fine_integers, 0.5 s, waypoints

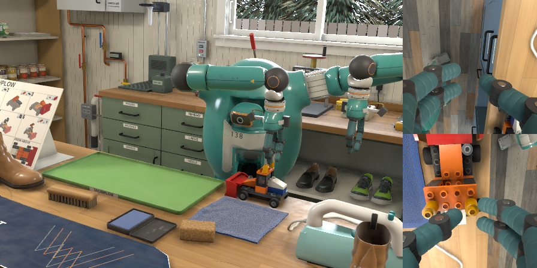R 441 84 130, -5 3 -100, -94 34 5, 15, tips 0 -17 145, 12 16 146, -12 14 147. L 401 314 172, 0 0 -100, 94 -35 0, 18, tips 0 18 146, 12 -18 147, -12 -16 147. Base. Camera 1728 71 541, -95 -15 -26, -17 99 4
44078,8381,13029,17953,-25468,-772,1491,0,-1658,14523,1152,1643,14640,-1151,1443,14668,40141,31377,17199,25774,17926,-9,1815,0,1817,14561,1151,-1778,14710,-1151,-1638,14675,0,0,0

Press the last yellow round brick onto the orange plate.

43643,835,18572,17964,-25479,-741,4462,0,-3058,14523,1152,3043,14640,-1151,3043,14668,40155,31405,17165,25775,17929,-15,1858,0,1814,14567,1152,-1750,14704,-1151,-1659,14617,3,3,0
